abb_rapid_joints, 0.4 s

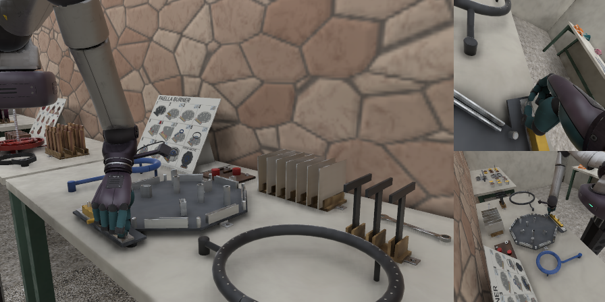R joints 68 82 28 116 55 -69 -5, 254 -270 844, 0 0 -100, -37 -93 0, 4, tips 18 32 106, 18 58 108, 6 43 74, -10 40 66, -21 39 59. Torso joints 887. Base. Camera 157 -1024 1189, 41 89 -22, 91 -42 -2
MoveAbsJ [68.1,82.4,27.8,116.4,54.6,-69.2,-4.6], vmax, fine, tool0;
g_MoveTo 3.5;
Set_thumb [17.7,31.9,106.0];
Set_index [18.4,57.5,108.0];
Set_middle [6.4,43.4,74.2];
Set_ring [-9.8,40.4,65.9];
Set_little [-21.4,39.1,59.2];
Set_torso [887.0];
Set_base [0.0,0.0,0.0];

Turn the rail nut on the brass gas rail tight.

MoveAbsJ [72.0,86.3,38.0,105.4,80.6,-76.0,4.1], vmax, fine, tool0;
g_MoveTo 0.0;
Set_thumb [17.7,38.4,104.2];
Set_index [19.3,49.7,104.4];
Set_middle [6.5,43.5,68.9];
Set_ring [-9.8,40.4,60.7];
Set_little [-20.6,40.1,55.7];
Set_base [0.2,0.1,0.0];
